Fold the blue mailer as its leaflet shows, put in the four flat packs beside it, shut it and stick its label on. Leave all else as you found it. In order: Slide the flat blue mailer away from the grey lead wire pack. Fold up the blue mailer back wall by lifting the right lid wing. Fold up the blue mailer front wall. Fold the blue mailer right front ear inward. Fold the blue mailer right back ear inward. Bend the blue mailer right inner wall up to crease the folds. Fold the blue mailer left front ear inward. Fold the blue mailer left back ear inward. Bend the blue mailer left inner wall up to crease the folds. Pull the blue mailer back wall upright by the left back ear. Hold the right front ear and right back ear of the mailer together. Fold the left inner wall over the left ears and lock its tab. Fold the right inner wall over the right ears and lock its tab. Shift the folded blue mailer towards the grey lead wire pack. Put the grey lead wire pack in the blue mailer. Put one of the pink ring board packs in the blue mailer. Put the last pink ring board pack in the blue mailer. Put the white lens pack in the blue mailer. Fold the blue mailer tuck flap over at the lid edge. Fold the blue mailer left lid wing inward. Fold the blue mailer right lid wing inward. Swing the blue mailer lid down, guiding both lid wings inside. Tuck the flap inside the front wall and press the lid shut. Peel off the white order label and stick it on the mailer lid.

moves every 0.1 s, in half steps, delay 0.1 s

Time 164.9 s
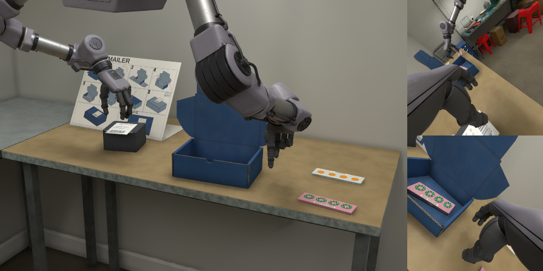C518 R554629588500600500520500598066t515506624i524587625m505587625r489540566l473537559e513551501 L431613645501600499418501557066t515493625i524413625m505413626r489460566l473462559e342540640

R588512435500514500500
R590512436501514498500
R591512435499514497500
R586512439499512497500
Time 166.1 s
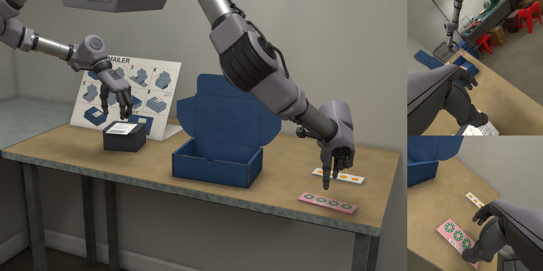C518 R587633564500600500538500593066t515506624i524587625m505587625r489540566l473537559e526545500 L432613645501600499418501557066t515493625i524413625m505413626r489460566l473462559e342540640

R500544500500504500500
R500550500500504500500
R502552501
R501550503
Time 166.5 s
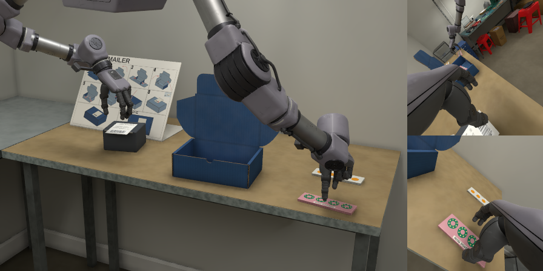C518 R587642565500600500541500591066t515506624i524587625m505587625r489540566l473537559e523551506 L432613645501600499418501557066t515493625i524413625m505413626r489460566l473462559e342540640

R500538500
R500522500
R500508500
R500504500
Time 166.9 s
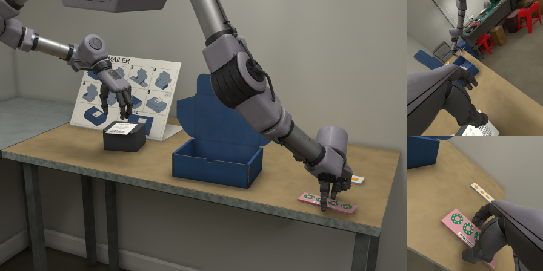C518 R587649565500600500540500591066t515506624i524587625m505587625r489540566l473537559e522556512 L431613645501600499418501557066t515493625i524413625m505413626r489460566l473462559e342540640

hold
Rt500503500i500497500m500499500
Rt500506500i499494500m500495500
Rt500510500i499491500m500492500
Rt500513500i499489500m500488500
R499502497t500502500i500499500m500499500
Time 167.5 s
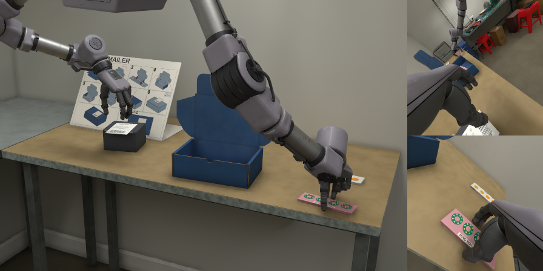C518 R587649565500600500540500591060t515508624i524583625m505584625r489540566l473537559e521557512 L432613645501600499418501557066t515493625i524413625m505413626r489460566l473462559e342540640

Rt501507500i500496500m500499500r500500499l500500499
Rt501513499i499493500m500498500r500500497l500500497
Rt501516498i499492499m500493499
Rr500500497
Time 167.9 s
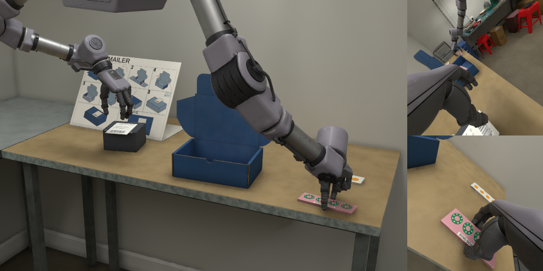C518 R587649565500600500541500591050t515514624i523579625m505579625r489540565l473537558e521556512 L432613645501600499418501557066t515493625i524413625m505413626r489460566l473462559e342540640

Rt501514498i499489499m500494499r500500497l500500498
Rl500500498
Rm500494499r500500497l500500498
Rr500501497l500501498
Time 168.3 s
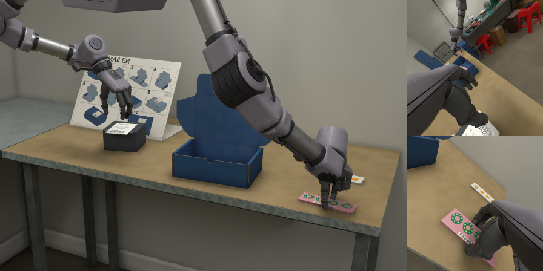C518 R587649565500600500541500591046t515517624i523579625m505577625r489540561l473537555e522557512 L432613645501600499418501557066t515493625i524413625m505413626r489460566l473462559e342540640

R498500499
R499484497r500501497l500501498
R499462497
R501426498500494500500
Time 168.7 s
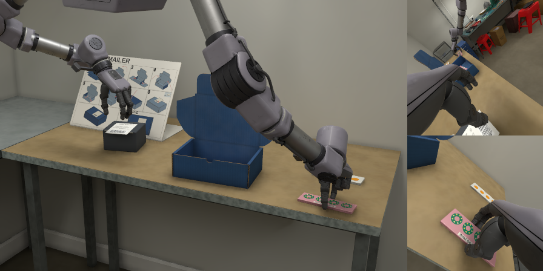C518 R587648565500600500541500591046t514516624i523578626m505576625r488541558l473538553e522556511 L431613645501600499418501557066t515493625i524413625m505413626r489460566l473462559e342540640

R495404506500486500500t502514498r500501499l500501499
R470410523500484500500
R439432543500484500500
R418462558502484501500
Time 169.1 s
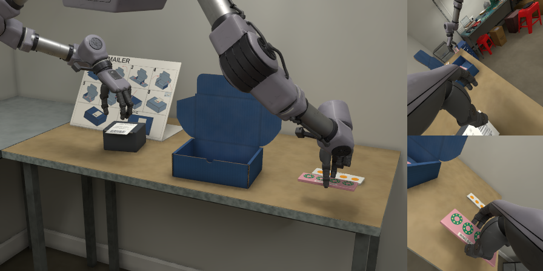C518 R585631566501600499534500594046t514516624i523578626m505576625r488542556l472539552e526543499 L432613645501600499418501557066t515493625i524413625m505413626r489460566l473462559e342540640

R410486564502484501500
R406496568501484503500
R407496566499484502500
R408496567500484500500
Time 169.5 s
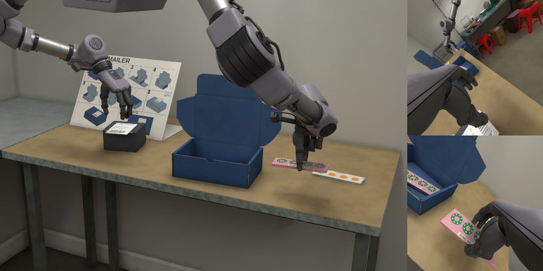C518 R567626579501600500523500597046t514516624i523578626m505576625r488542556l472539552e523542497 L431613645501600499418501557066t515493625i524413625m505413626r489460566l473462559e342540640

R406496568502484501500
R404496567501488503500
R407496566501492503500
R407496566
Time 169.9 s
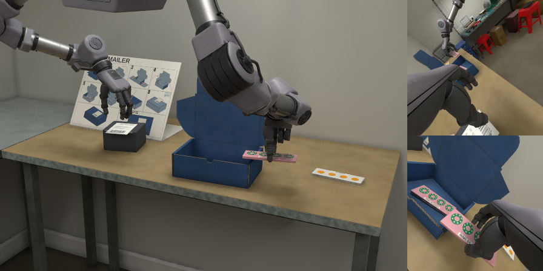C518 R550625591501600500514500599046t514516624i523578626m505576625r488542556l472539552e513551501 L431613645501600499418501557066t515493625i524413625m505413626r489460566l473462559e342540640

R408496567
R406498568
R408506567
R423534552
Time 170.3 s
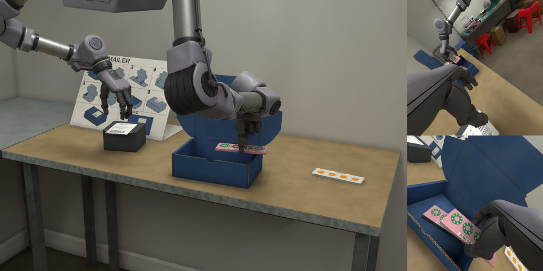C518 R531625604500600500512500599046t514516624i523578626m505576625r488542556l472539552e494562511 L432613645501600499418501557066t515493625i524413625m505413626r489460566l473462559e342540640

R447564537
R472576519
R490568506
R501548498
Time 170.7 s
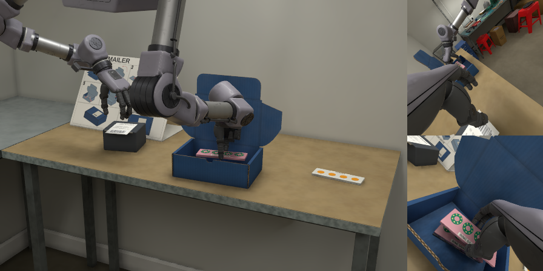C518 R516635615500600500512500599046t514516624i523578626m505576625r488542556l472539552e477568524 L431613645501600500418501557066t515493625i524413625m505413626r489460566l473462559e342540640

R501530498
R500516500
R500510500t502511499i499493499m500496499l500501499
Rt501504500i500498500m500499500l500500499
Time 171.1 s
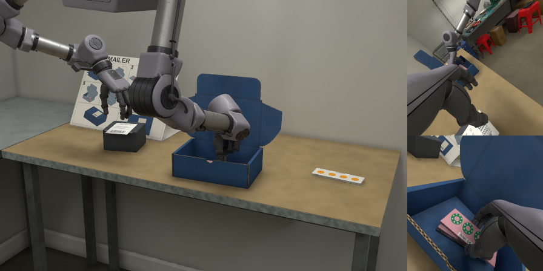C518 R516643615500600500511500599046t514516624i523578626m505576625r488542556l472539552e476569526 L431613645501600499418501557066t515493625i524413625m505413626r489460566l473462559e342540640

Rt500499500i500501500m500501500l500499500
Rl500499501
Rt500499500i500501500m500501500
R500502500i500501500m500501500
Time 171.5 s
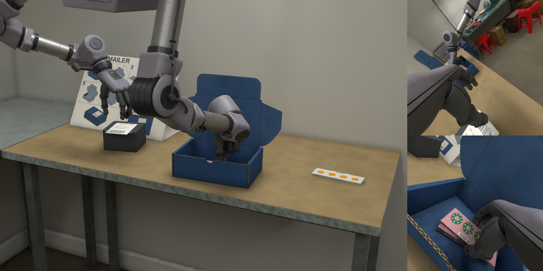C518 R516643615500600500511500599049t515515624i523579626m505577625r488542556l473539551e477569527 L431613645501600499418501557066t515493625i524413625m505413626r489460566l473462559e342540640

Rt500497500i500503500m500503500
Rt500494500i501506500m500507500r500499503l500500502
Rr500499505l500499505
Ri500503500r500499506
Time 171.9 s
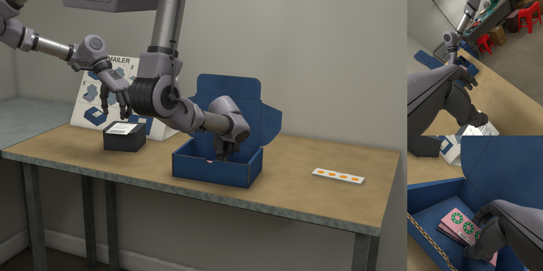C518 R516644615500600500511500599057t514511625i524584626m505582625r488542557l473539553e477569527 L432613645501600499418501557066t515493625i524413625m505413626r489460566l473462559e342540640

Rr500499506l500499505
Rr500499505
hold
Rl500500501
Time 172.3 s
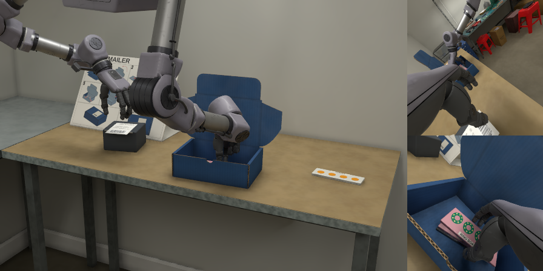C518 R516644615500600500511500599062t514508624i524585626m505585625r489540564l473538558e477569527 L431613645501600499418501557066t515493625i524413625m505413626r489460566l473462559e342540640

Rr500500501
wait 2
R500472500t501498500i500502500m500503501
R503440499
R517414493m500502500
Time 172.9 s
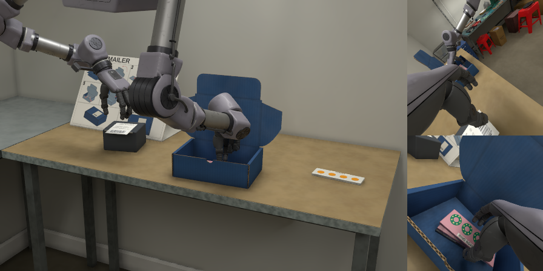C518 R516640615500600500511500599064t515508625i524586626m505586625r489540566l473538559e477569526 L431613645501600499418501557066t515493625i524413625m505413626r489460566l473462559e342540640

R534410486t500499500
R567436476
R596468467
R614492458
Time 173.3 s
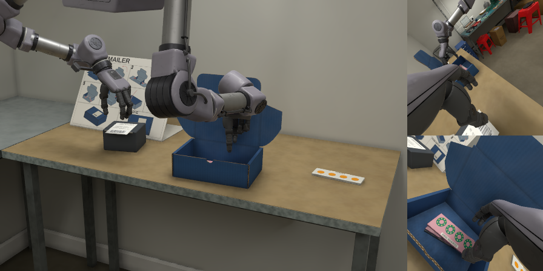C518 R526625611500600500511500599066t515506625i524587626m505587625r489540566l473538559e487566518 L431613645501600499418501557066t515493625i524413625m505413626r489460566l473462559e342540640

R617500457
R614504458498508499500
R612504459499514497500
R612504459501518498500
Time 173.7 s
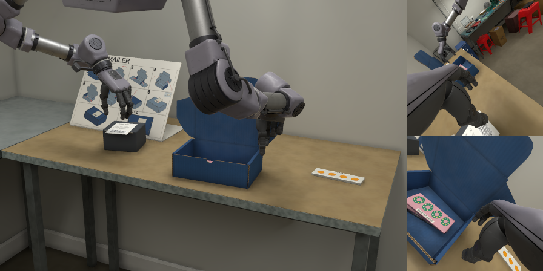C518 R549625603500600500515500599066t515506625i524587626m505587625r489540566l473538559e510560511 L432613645501600499418501557066t515493625i524413625m505413626r489460566l473462559e342540640

R615504461500520500500
R615508479498520499500
R615512499499520497500
R608518527501518498500
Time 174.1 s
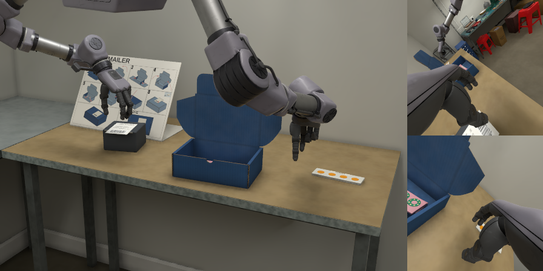C518 R573626596500600500528500596066t515506625i524587626m505587625r489540566l473538559e523555510 L432613645501600499418501557066t515493625i524413625m505413626r489460566l473462559e342540640

R606524547501518498500
R601524557498518499500
R598524558498520499500
R581520549499520497500
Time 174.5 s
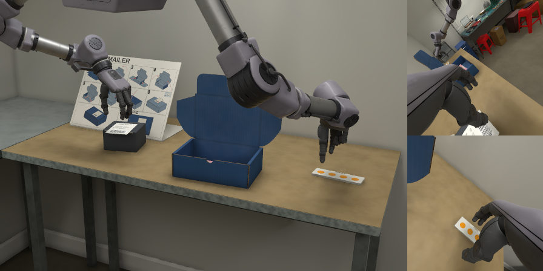C518 R595630605499600500540500592066t515506625i524587626m505587625r489540566l473538559e531560527 L431613645501600500418501557066t515493625i524413625m505413626r489460566l473462559e342540640

R557516539499518497500
R526510520
R509504509500504500500
hold
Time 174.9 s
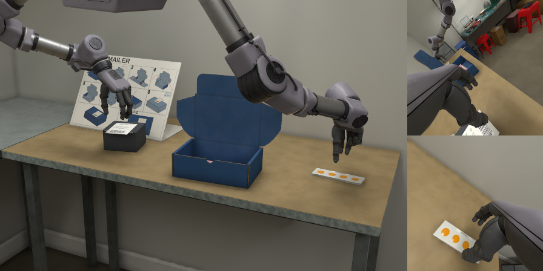C518 R605633611500600500549500587066t515506625i524587626m505587625r489540566l473538559e537562541 L432613645501600499418501557066t515493625i524413625m505413626r489460566l473462559e342540640

hold
R499516502
R499532502
R499544502500502500500
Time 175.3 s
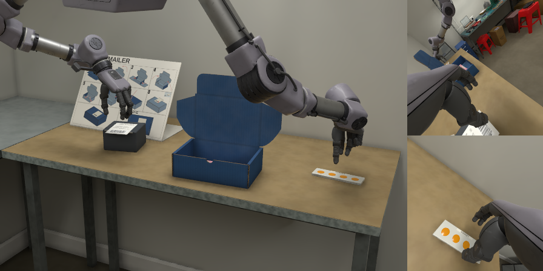C518 R605635611500600500549500587066t515506625i524587626m505587625r489540566l473538559e537562542 L432613645501600499418501557066t515493625i524413625m505413626r489460566l473462559e342540640

R499548502
R499550502
R499550502
R500536500
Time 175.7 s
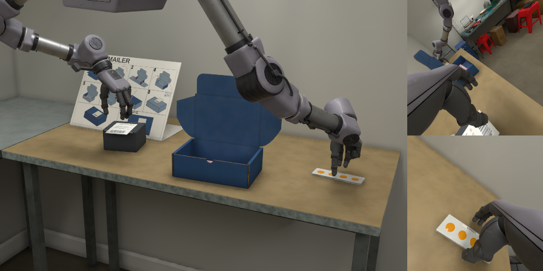C518 R605645612499600500550500587066t515506625i524587626m505587625r489540566l473538559e536563548 L432613645501600499418501557066t515493625i524413625m505413626r489460566l473462559e342540640

R500522500
R501510498
hold
hold
